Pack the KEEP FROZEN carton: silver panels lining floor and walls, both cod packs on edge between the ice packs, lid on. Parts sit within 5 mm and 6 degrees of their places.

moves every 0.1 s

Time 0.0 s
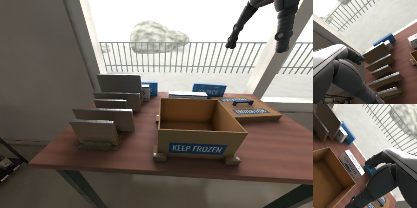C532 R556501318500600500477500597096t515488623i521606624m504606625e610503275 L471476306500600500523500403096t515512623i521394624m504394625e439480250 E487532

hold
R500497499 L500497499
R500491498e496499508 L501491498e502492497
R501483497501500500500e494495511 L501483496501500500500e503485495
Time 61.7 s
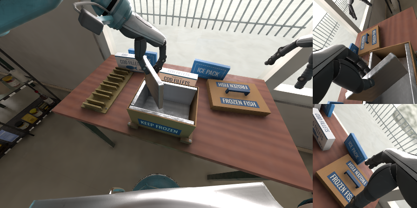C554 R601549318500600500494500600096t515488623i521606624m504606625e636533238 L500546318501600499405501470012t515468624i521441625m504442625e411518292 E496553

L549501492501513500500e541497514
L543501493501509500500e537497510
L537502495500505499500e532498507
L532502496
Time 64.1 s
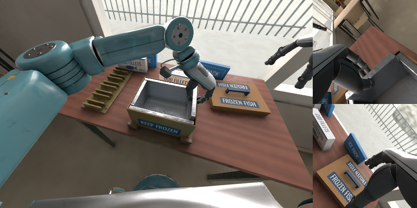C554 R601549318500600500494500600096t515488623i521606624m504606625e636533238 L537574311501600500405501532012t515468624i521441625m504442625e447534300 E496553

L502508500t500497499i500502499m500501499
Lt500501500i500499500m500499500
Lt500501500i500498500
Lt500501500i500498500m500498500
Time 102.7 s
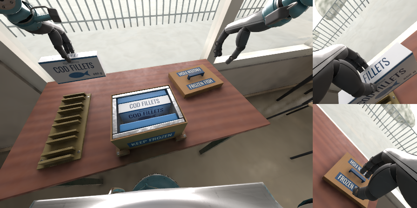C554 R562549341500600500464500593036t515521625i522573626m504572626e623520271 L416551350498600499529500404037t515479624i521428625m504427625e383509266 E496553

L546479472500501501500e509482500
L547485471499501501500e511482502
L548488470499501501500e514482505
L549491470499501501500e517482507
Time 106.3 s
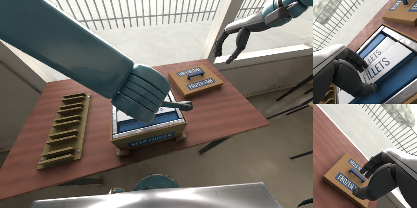C554 R562549341500600500464500593036t515521625i522573626m504572626e623520271 L492577301498600498523499403038t515480624i521428625m504427626e435494288 E496553

Lt500501500i500499500m500499500
L500501500t500501500
Lt500501500i500498500m500498500
Lt500502500i500496500m500497500
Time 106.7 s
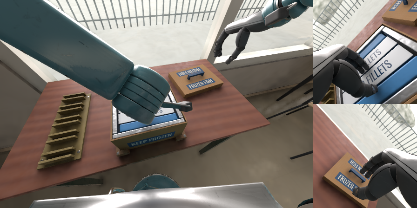C554 R562549341500600500464500593036t515521625i522573626m504572626e623520271 L492577301498600498522499403041t515482625i521427625m504426625e435494288 E496553

Lt500506500i500492500m500494500
Lt500504500i500491501m500493500
Lt500502500i500492501m500494500
Li500494500
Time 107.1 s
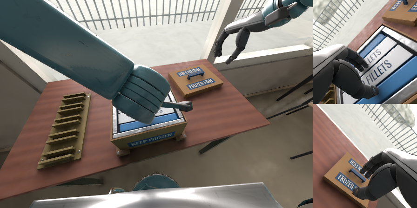C553 R562549341500600500464500593036t515521625i522573626m504572626e623520271 L492577301498600498522499403052t515486625i521420626m504419625e435494288 E496553

Lm500501500
Lt500499500m500503500
hold
Lm500502500
Li501499500
R500501502t500504500i499494500m500496500 L500499500i501500500m500501500
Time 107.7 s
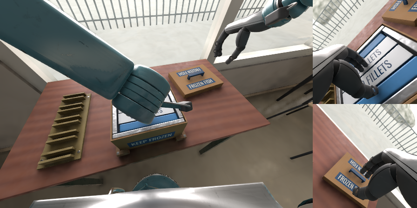C554 R562549341500600500464500593036t515521625i522573626m504572626e623520271 L492577301498600498523499403051t515485625i521418625m504421625e435494288 E496553

R500507511t500504499i499495499m500498499 L500490500m500501500
R500515522t501511498i499491498m500496499 L499479501500500499500i500502501
R500523535t500501500i500498500m500499500 L495468502500502499500i499504500
R499528543t500507499i500495499m500497500 L489462503500504500500
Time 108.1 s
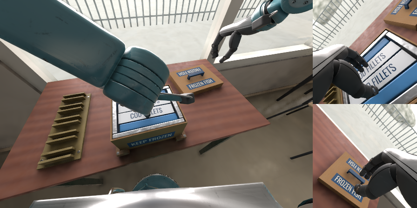C554 R562554349499600500464500593023t516528624i521565625m504568625e620522276 L491569302499600498522498402050t515485625i521419626m504422625e431491285 E496553

R499530547t499498501i501502500m500499500e480507526 L477462506500506500500m500499500
R500531548e477507527 L466467509500506500500
R500532547e475510527 L457475512500506500500
R500534545e474513525 L453483513500506500500
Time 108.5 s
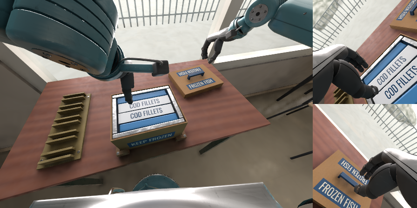C554 R562567369499600499463501593025t515527624i521567625m504567625e611525287 L478555305499600499513499401049t515485625i521421625m504421625e411489277 E496553

R500541536 L451490514500506500500
R500546525501501499500 L451494514500506500500e448521472
R500542514 L451495514500506500500e453524470
R500532505501500500500 L450495513501506500500e457526467
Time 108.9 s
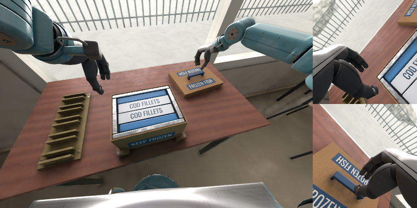C554 R562585380500600499464501593025t515527624i522567625m504567625e603533294 L458552311500600499504499400049t515485625i521421625m504421625e388498265 E496553

R500518501 L450496514501506500500
R501506500 L450497514500506500500
L450497514500507500500
L450497514500507500500
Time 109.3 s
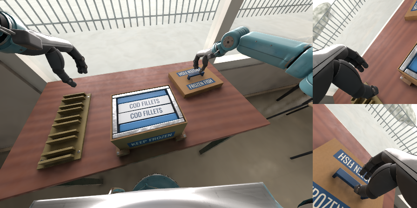C554 R562589381500600500464500593025t515527624i522567625m504567625e603535294 L436550317500600499495499400049t515485625i521421625m504421625e374511252 E496553

L450496514501506501500
L452496513501506501500
L460497511500505500500e493511485
L470498509500503500500e496505490
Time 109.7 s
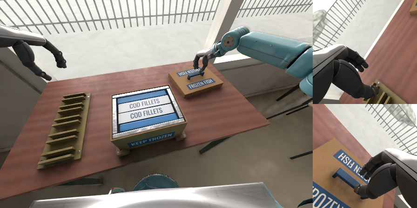C554 R562589381500600500464500593025t515527624i522567625m504567625e603535294 L417549323501600500486500401049t515485625i521421625m504421625e369519244 E496553

L484498505501502501500
R500501500
hold
hold
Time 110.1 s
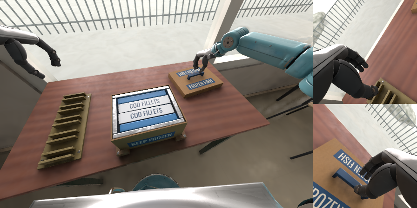C554 R562590381500600500464500593025t515527624i522567625m504567625e603535294 L413549324500600500485500401049t515485625i521421625m504421625e368519242 E496553

hold
hold
R500506500
R500513500
R500516500
